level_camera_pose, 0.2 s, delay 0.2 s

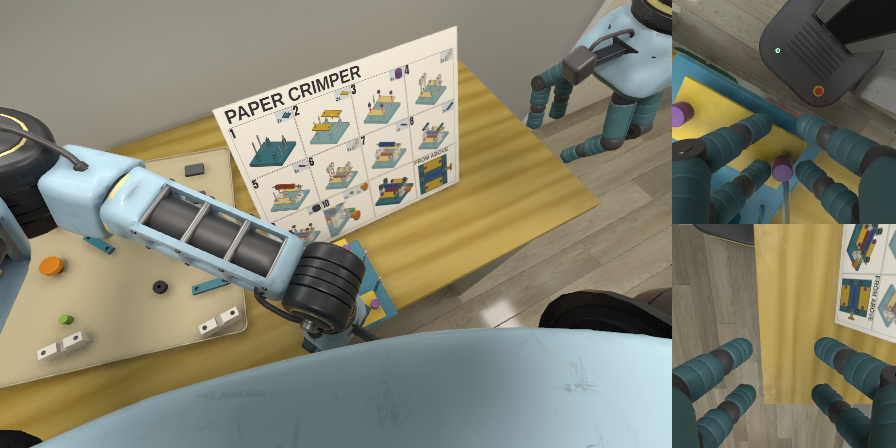R 273 296 275, 0 100 0, -45 0 89, 40, tips 19 -28 131, 19 28 131, -19 28 131, -19 -28 132. L 4 530 79, 7 100 -5, -57 0 -83, 16, tips 18 16 131, 19 -16 131, -19 -17 131, -19 16 131. Base. Head -13 63. Camera 601, 0 89 45, 100 0 0
R568574319500600500455500589040t500500500i500500500m500500500r500500500 L501633270507600495443500417016t500500500i500500500m500500500r500500500 B500500500 E500500

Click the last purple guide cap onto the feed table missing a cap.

L501629270507600495444500417016t500499500i500501500m500502500r500499500
